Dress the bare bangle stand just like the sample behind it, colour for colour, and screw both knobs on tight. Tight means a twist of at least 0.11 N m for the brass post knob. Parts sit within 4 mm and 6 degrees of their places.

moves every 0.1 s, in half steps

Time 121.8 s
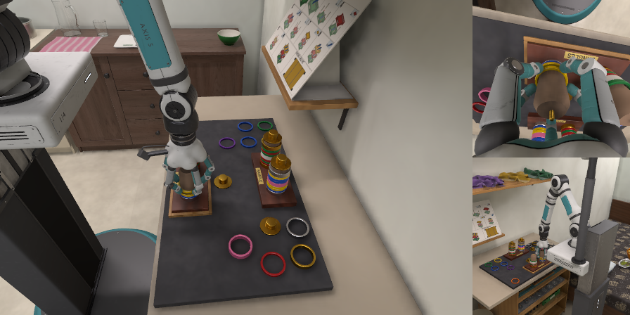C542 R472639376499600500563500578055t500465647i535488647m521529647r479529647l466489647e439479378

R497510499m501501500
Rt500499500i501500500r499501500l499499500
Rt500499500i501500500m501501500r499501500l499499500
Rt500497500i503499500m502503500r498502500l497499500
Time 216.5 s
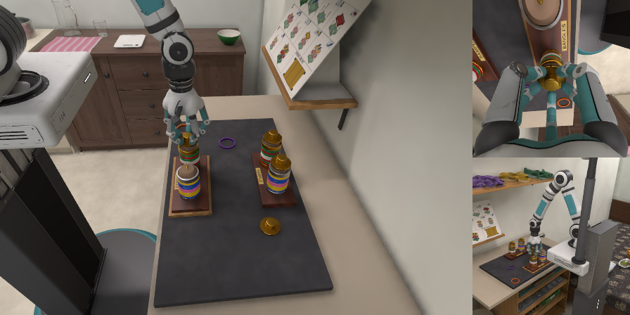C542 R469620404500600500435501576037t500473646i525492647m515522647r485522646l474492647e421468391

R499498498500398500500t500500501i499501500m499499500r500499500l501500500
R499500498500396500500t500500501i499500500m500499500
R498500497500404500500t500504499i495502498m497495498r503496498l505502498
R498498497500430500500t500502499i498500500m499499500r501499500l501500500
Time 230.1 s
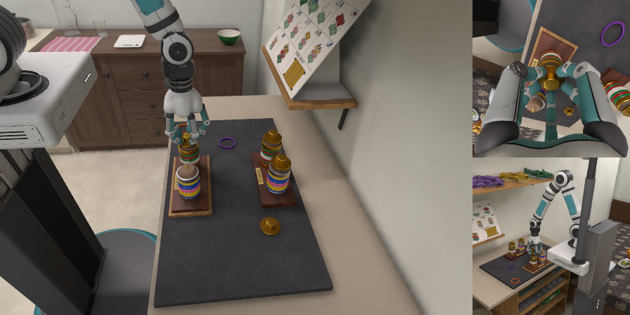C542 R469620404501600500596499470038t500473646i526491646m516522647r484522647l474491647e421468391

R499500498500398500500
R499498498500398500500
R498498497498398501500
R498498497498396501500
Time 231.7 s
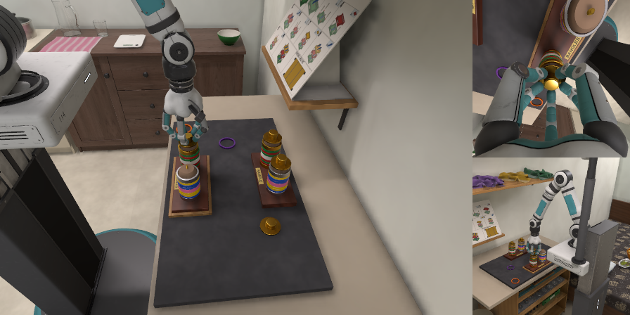C542 R469620404500600500404500529028t500477645i521493645m513517645r488517644l480494645e421468391

R497498499500414500500t500503501i498501501m499498501r501499501l502501501
R498498497500440500500i499500502m503503502r500500502l501500502
R498498497500466500500t500503501i497501501r501498501l503501501
Rt500504500i496501500r502497500l504501500
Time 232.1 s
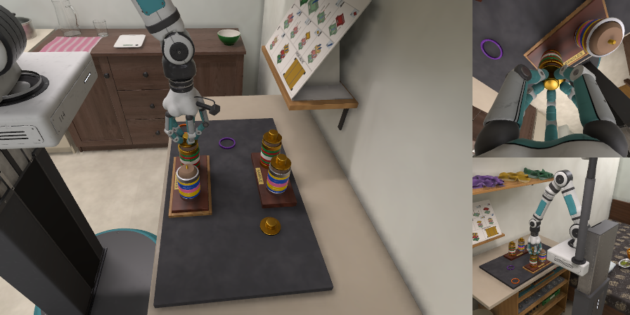C542 R469620404500600500401500490028t500479647i520493647m515519646r488517646l481494647e421468391

Rt500505500i495502500r502496500l501500500
Rt500501500i499500500m500501500r501498500
Rt500505497i493502496m495494497r504494496l508502496
R498500497502518499500t500509495i487504492m492489494r508489493l514504492
R498500497502544499500t500509495m492489494
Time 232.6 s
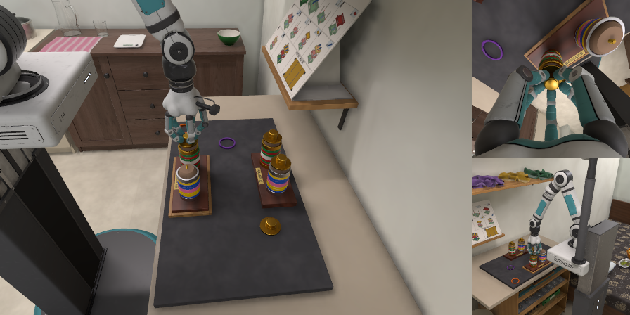C542 R469620404500600500400500495023t500481646i519494646m512517645r489516646l482495646e421468391

R498498497500568500500m495493496
R496498498500588500500l512504494
R496498498500596500500t500509495i487504493m495493496r507489493l513504493
R496498498500598500500t500510495i485505492m494492495r508487492l515504492
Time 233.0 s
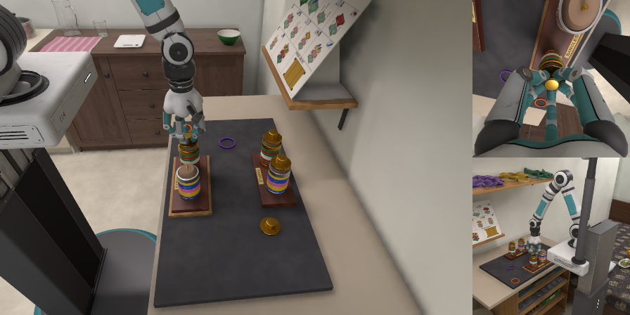C542 R469620404500600500416500554022t500482646i518494646m512516645r489516646l483495646e421468391

R497498499500598500500t500511494i484505491m493490494r509486491l517505491
R497498499500598500500t500512493i483506490m492490493r509485490l517505490
R496498498500598500500
R496498498500598500500
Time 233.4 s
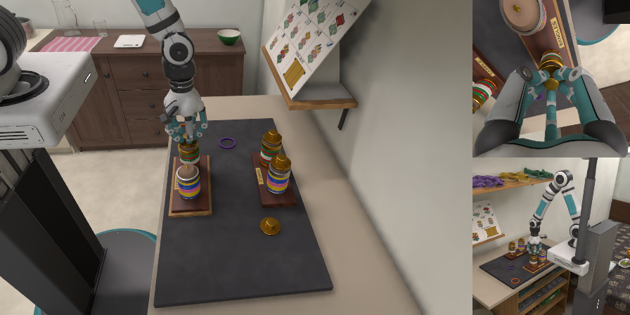C542 R469620404500600500476500597021t500482646i518494646m511516644r489515646l483495646e421468391

R497498499500598500500
R497498499502600499500
R497498499502600499500
R497498499500598500500
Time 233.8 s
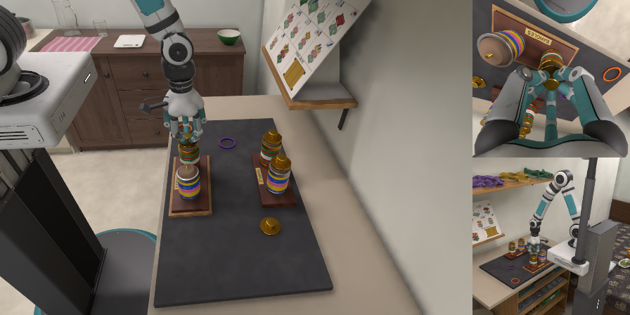C542 R469620404501600500549500587021t500482646i518494646m511516644r489515646l483494646e421468391

R497498499500598500500
R497498499502598499500
R497498499502598499500
R498498501501598502500
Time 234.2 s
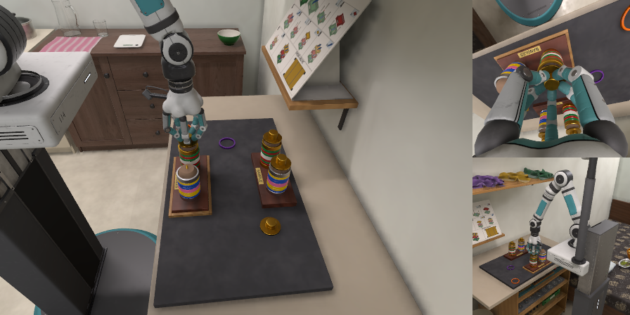C542 R469620404501600500595500530021t500482646i517492646m513515644r491517646l482497646e421468391

R500498500501584502500t500511494i484509490m490492494r506483490l518500490
R500498500502560499500i486511491m488493494r504481490l519497491
R500498500501534497500i486512491m487495494r502480490l519495491
Ri488514491r501479490l520492491
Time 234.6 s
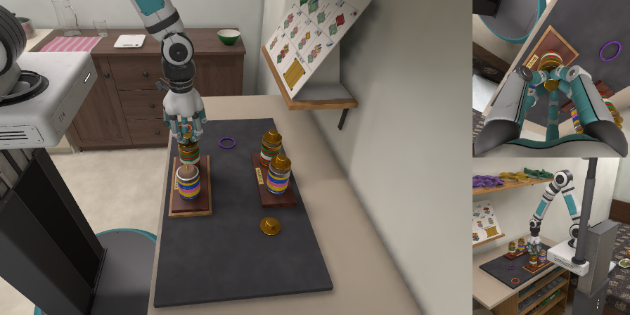C542 R469620404500600500599500484021t500482645i515489645m514512644r494518645l482500646e421468391

R499498498500504500500i489516491m486497494r500479490l521491490
hold
Rm487496495r501479490
Rt500505498i494505497m494498498r502491496l509499496
R499498498t500500499i500499500m500499500r501500500l500501500
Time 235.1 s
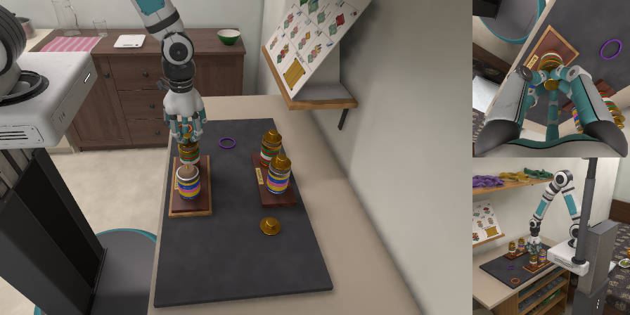C542 R469620404500600499599500484022t500482646i515489646m514513644r494518646l481499646e421468391

Rt500499500m501500500r500501500l499500500
Ri501500500m500501500r499500500
Rt500499500m500501500r499500500l500499500
Ri502501500m501502500r498501500l499499500
Rt500496499i505500499m502504499r497503499l497498499
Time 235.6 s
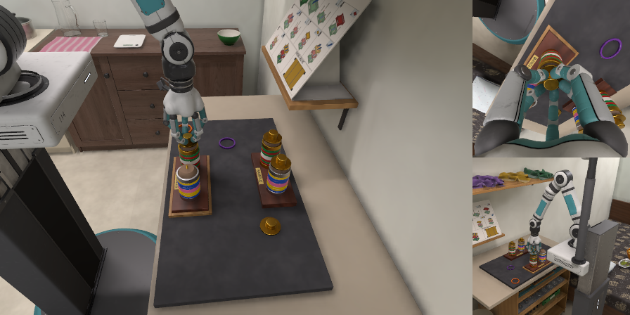C542 R469620404500600500598500483026t500479646i517488646m516514645r492520646l479499646e421468391

Rl496497499
Ri503500500m501502500r498502500l497498500
Rt500498501i504501501m500503502r496501501l497496501
Ri503503501m499503502r496500501l499496501
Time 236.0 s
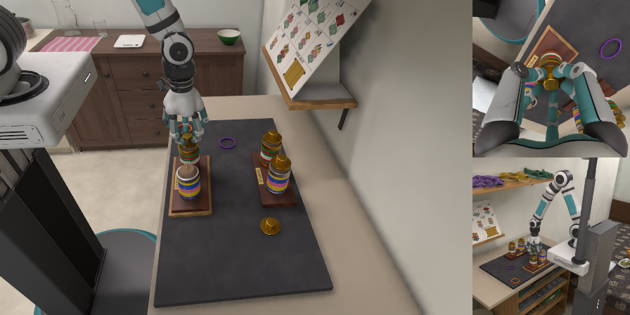C542 R469620404500600500598500483033t500475646i522489646m517518645r489522646l476496646e421468391

Rt500498501i503503501m498503502r496499501l499496501
Ri502502501r497499501
Rm499501501
Ri501501500l500499500
R499486498
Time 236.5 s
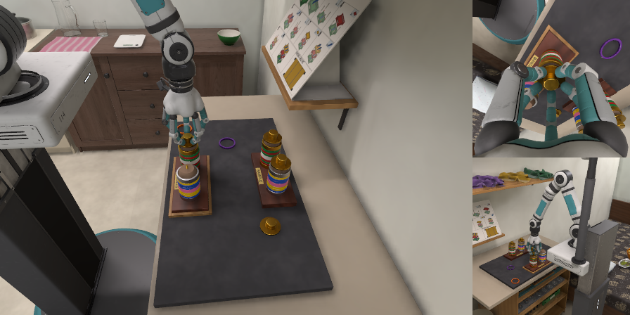C542 R469620404500600500598500483036t500474646i524491647m516521647r485521647l475493647e421468391

R501468497
R510450486500492500500
R523440473500478500500
R541456461500470500500
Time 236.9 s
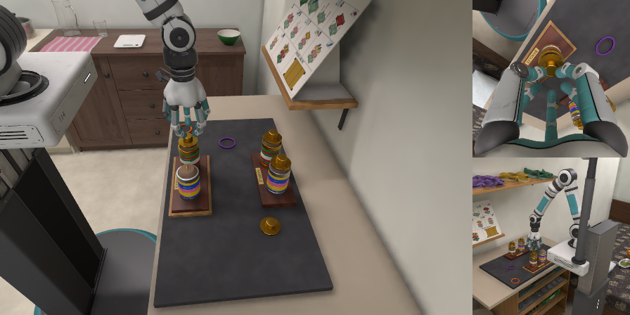C542 R472610401500600500600500491036t500474646i524492646m515521647r485521647l476492647e414465388

R555488449500466500500
R562516445500464500500
R560530446500464500500
R557538448500464500500
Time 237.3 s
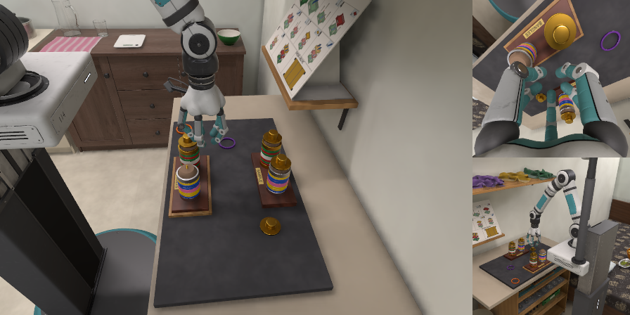C542 R485612390500600500598500517036t500474646i524492646m515521647r485521647l476492647e423468384

R555542449499466498500
R553544450499466498500
R553544450499464498500
R553546450499464498500
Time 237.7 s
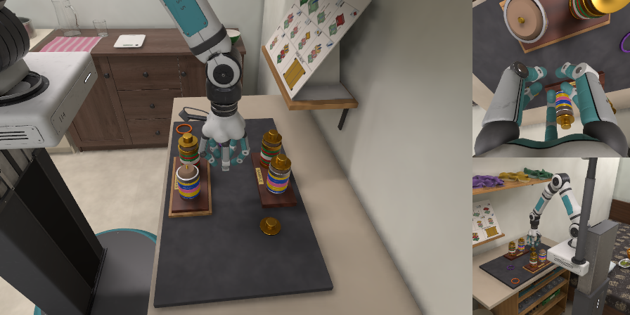C542 R497622379500600500590500543036t500474646i524492646m515521647r485521647l476492647e437477380

R552546451499464498500
R552544451500466500500
R555544452500466500500
R553544450499464498500
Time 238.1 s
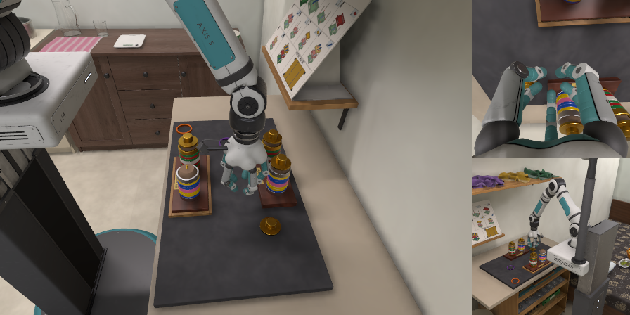C542 R510632369499600500575500566036t500474646i524492646m515521647r485521647l476492647e449489374

R553540450499464498500
R553534450499468498500
R553528453499472498500
R542518462499482498500
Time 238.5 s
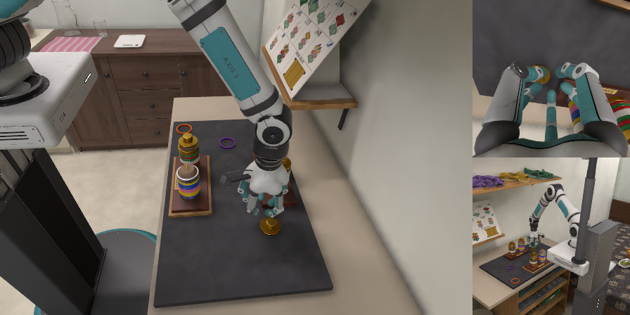C542 R522641358499600500556500583036t500474646i524492646m515521647r485521647l476492647e457500369

R530508473
R517502482
R509500489
R504498495
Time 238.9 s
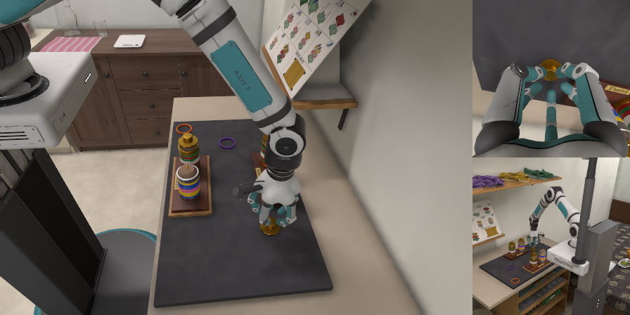C542 R527642353500600500554500584036t500474646i524492646m515521647r485521647l475492647e459505366

R502498499500498500500
hold
hold
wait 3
R497498502
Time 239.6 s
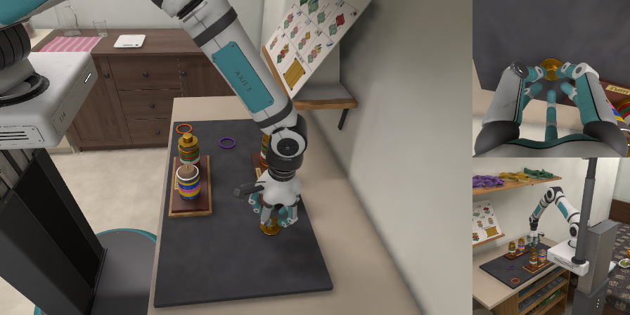C542 R528642353500600500553500585036t500474646i524492646m515521647r485521647l475492647e459505366

hold
hold
R499500498
R499512498
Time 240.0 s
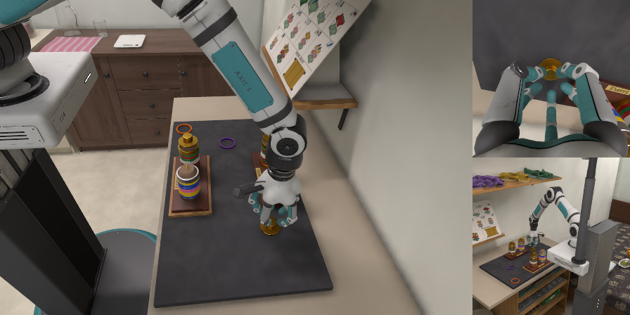C542 R528643353500600500553500585036t500474646i524492646m515521647r485521647l475492647e459505366

R499524498t500501500i499500500m499499500r501498500l502500500
R497528499502502499500i498501499m498498499r502497499l503501499
R497528499t500505498i493502497m495493496r505493496l508502496
R497520499t500502500i498501500m498498500r501498500l502501500
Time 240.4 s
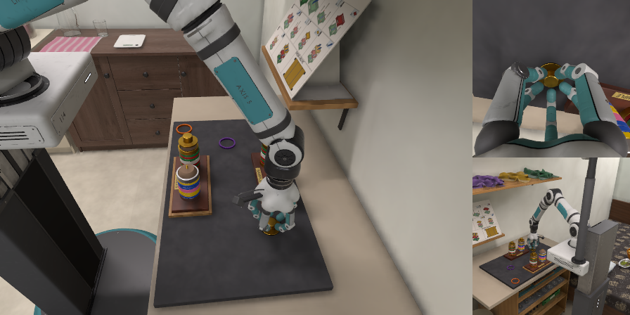C542 R528649353500600500554500584027t500477645i521493645m513517645r488517645l480493645e461509366

R499512498t500504501i498501501m498498501r502497501l503501501
R499506498i499500502m499499502
Rt500504501i497501501m498497501r502497501l503501501
Rt500505500i496501500m500499500r503496500l504501500
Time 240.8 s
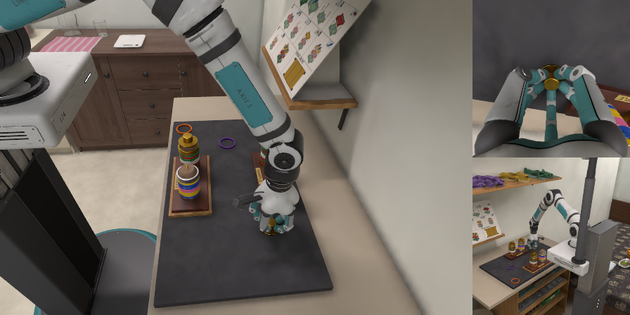C542 R528650353500600500554500584024t500479647i520493647m512517647r489516647l481494647e462511366

Rt500501500i500500499r500500499l505502500
Rt500505497i493502496m495493496r504494496l507502496
R498494501t500510495i487504493m491488493r508488492l512504493
R497486502t500510494i486504493m490487492r509488492l512504492
R491472504500498500500t500509495r508489493
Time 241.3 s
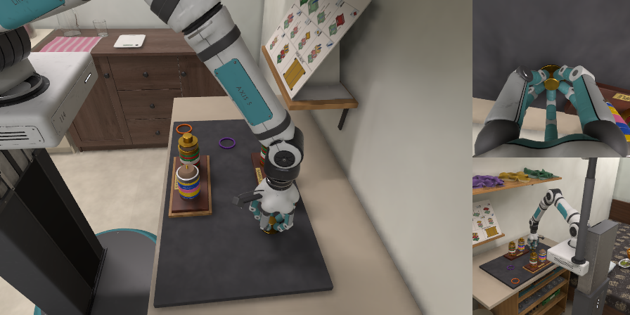C542 R527649353500600500554500584021t500481647i519494646m511516647r489515646l483494646e461509366

R480460506500494500500i488504494m492489493
R466446513500484500500t500510495i487505493m491488492r509489493l513504493
R453436519500472500500t500511494i485505492m490487491r510487491l514505491
R443434523500466500500t500512494i484506491m489485490r511486491l516505491
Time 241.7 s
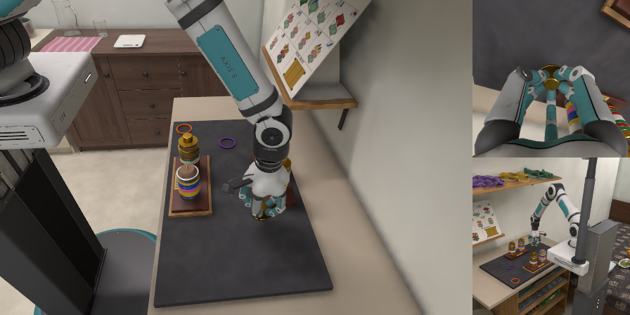C542 R519637357501600500540500592021t500481646i519494646m511515646r489515646l483494646e455498368

R439440524500466500500i483506491r511485490l517506490
R436444526500466500500t500513493m489484489
R434448527499466503500
R431450526499466503500
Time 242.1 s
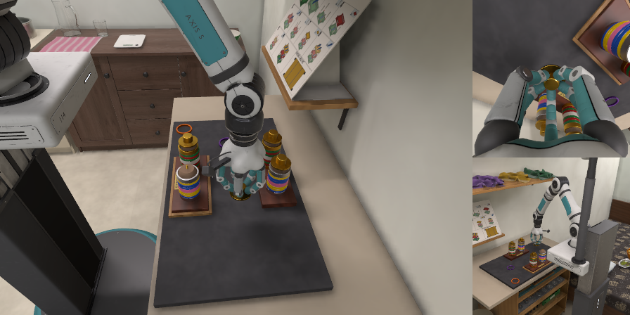C542 R505625363500600500515500599021t500481646i519494646m511515646r490514646l483494646e444484371

R429454527501466502500
R428458529500466500500
R426462530500466500500
R424466531501464502500
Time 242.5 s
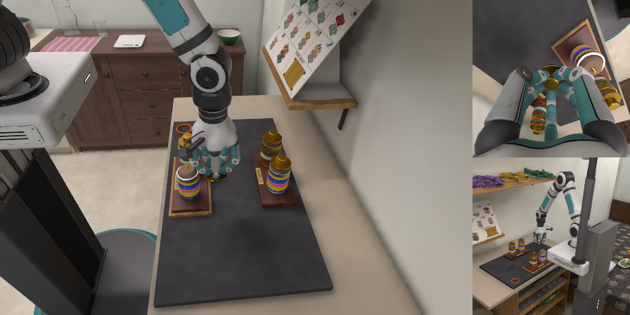C542 R489616369501600500488500599021t500481646i519494646m511515646r490514646l483494646e430472375

R422474530501466502500
R427484527500472500500
R439494524500476500500
R458502516501486502500
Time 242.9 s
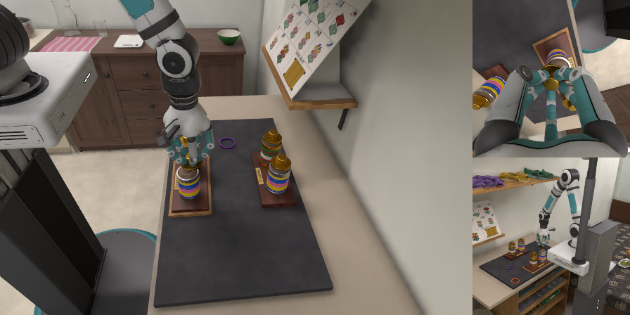C542 R474613375501600500468500595021t500481646i519494646m511515646r490514646l483494646e418466378

R475508509
R486508504
R491506501
hold
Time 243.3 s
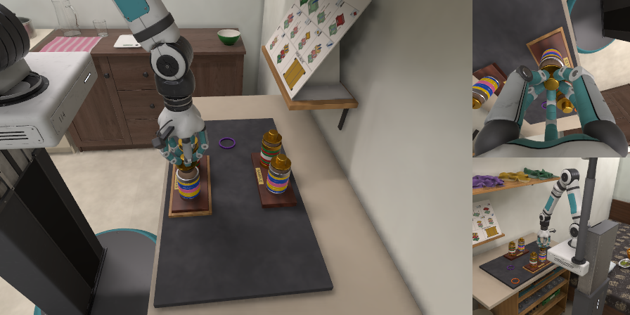C542 R472615376500600500467500595021t500481646i519494646m511515646r490514646l483494646e418466379

R497500499
hold
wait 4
R499498496i483506490r512486490l516506490
hold
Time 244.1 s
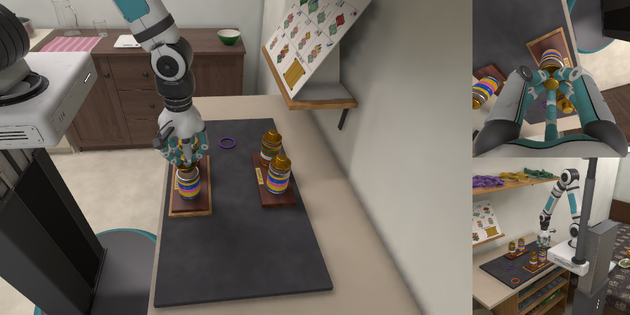C542 R472615376500600500468500595021t500481646i519494646m511515646r490515646l483495646e418466379

hold
hold
R498502501
R498508501
R498512501
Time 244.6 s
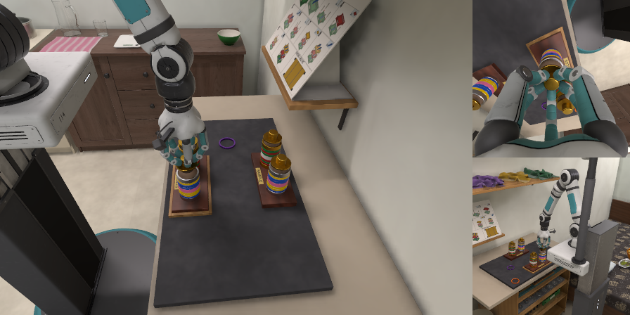C542 R472616377500600500467500595021t500481646i519494646m511515646r490515646l483495646e419467379

R499512498
R499512498
R499508498
R497504499
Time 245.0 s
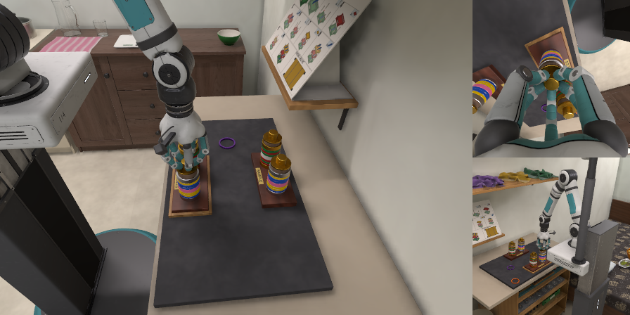C542 R472619377500600500467500595021t500481646i519494646m511515646r490515646l483495646e422468379

hold
hold
R499500498500528500500
R499500498500558500500
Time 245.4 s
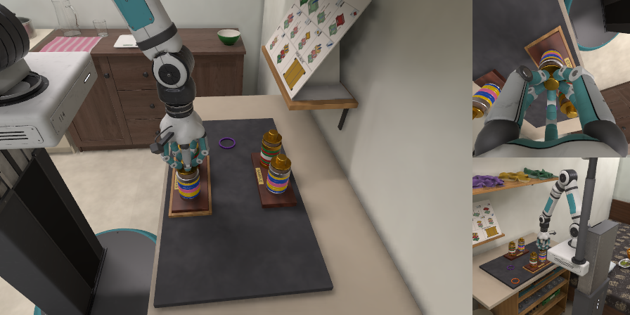C542 R472619377500600500482500598021t500481646i518494646m511515646r490515646l483495646e422468379

R499500498500580500500
R498500497500594500500
R498500497500600500500
R499500498500600500500
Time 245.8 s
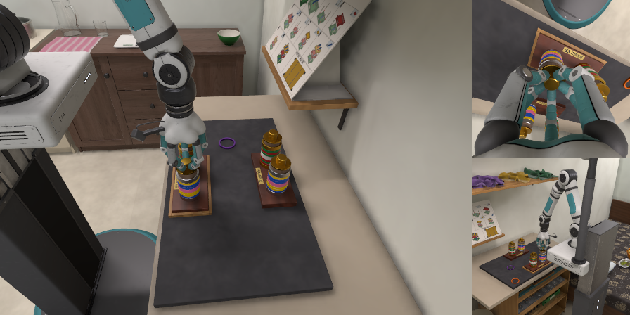C542 R472619376500600500550500586021t500481646i518494646m512515646r490515646l483495646e422468379

R498500497500600500500t500512494i483507490m488485489l517505490
R498500497499602498500
R496500498499602498500
R496500498502600499500
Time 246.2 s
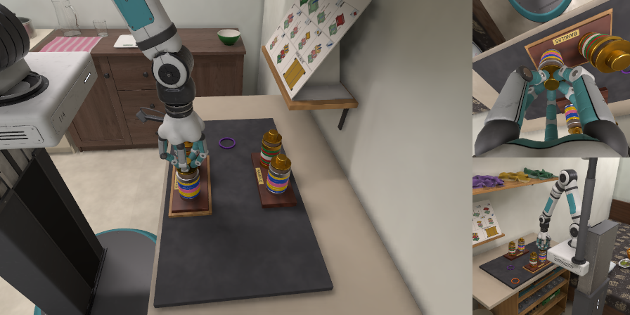C542 R472619376500600500596500527021t500481646i518494646m511515646r490515646l483495646e422468379

R498500497502600499500
R499500498500600500500
R497500499500600500500
R497500499500602500500
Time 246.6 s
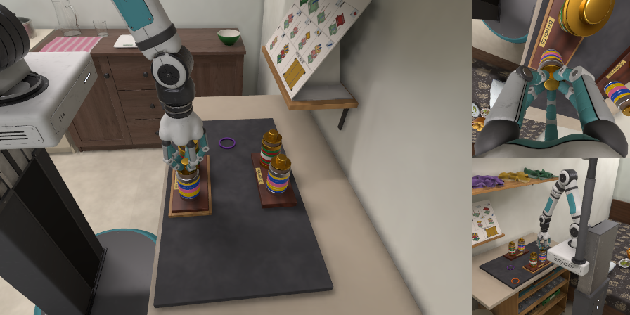C542 R472619376500600500588500452021t500481646i519494646m511515646r490515646l483495646e422468379

R497500499500602500500
R497500499500600500500
R497500499502600499500
R497500499502602499500
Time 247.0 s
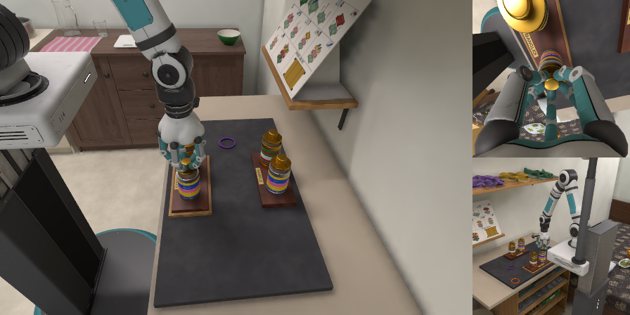C542 R472619376500600500529500404021t500481646i519494646m511515646r490515646l483495646e422468379

R497500499500602500500
R499500498500600500500
R499500498500600500500
R497500499500602500500
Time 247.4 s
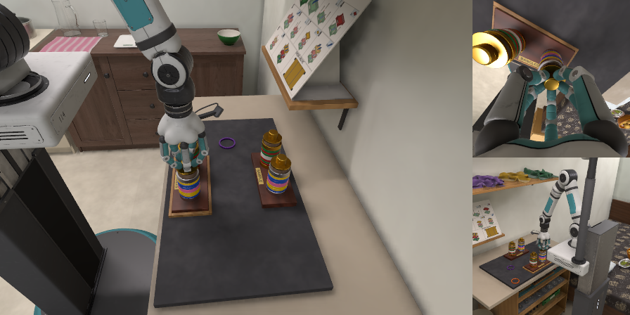C542 R472619377500600500454500411021t500481646i519494646m511515646r490515646l483495646e422468379

R497500499500602500500
R499500498500602500500
R499500498500598500500t500510495i486506492m490488491r509488492l513504492
R499500498500576500500t500504498i495502497m496495497r504495497l505502497
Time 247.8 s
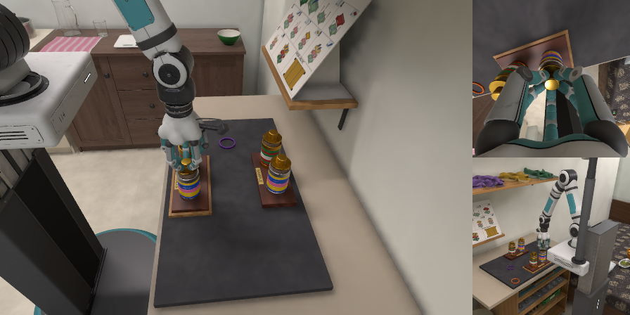C542 R472619377500600500406500465021t500481646i519494646m511515646r490515646l483495646e422468379

R499500498500552500500t500499500i501500500m501500500r500501500l499500500
R499500498502526499500
R499500498502508499500t500499500m500501500r500501500
Rt500499500i501500500m500501500l500499500
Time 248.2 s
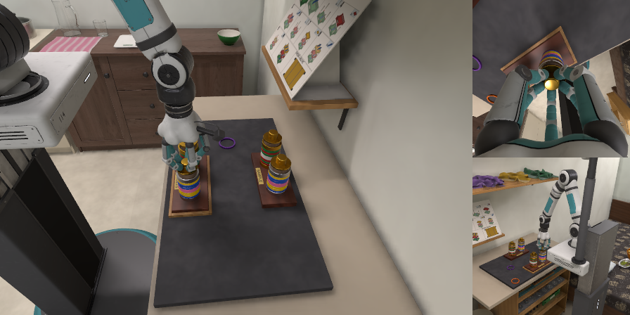C542 R472619377500600500402500483025t500479647i520493646m513517647r489517647l481494646e422468379

Rt500498500i502499500m501502500r498502500l498499500
Rt500493500i506498500m504505500r495506500l493497500
R497500499500494500500t500494500i506498500r494507500l493497500
R497498499500470500500t500496500i504499500r496504500l495498500
R499498498499442498500m501502500r499501500
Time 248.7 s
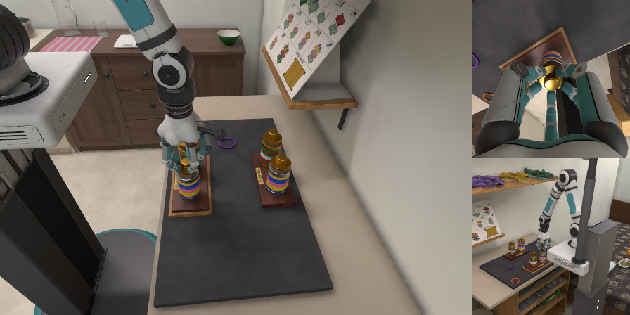C542 R472620377500600500404500473038t500473647i526492646m516521647r484522647l475492646e422468379

R498498497499418498500
R498498497500404500500
R499498498500398500500
R499500498500398500500
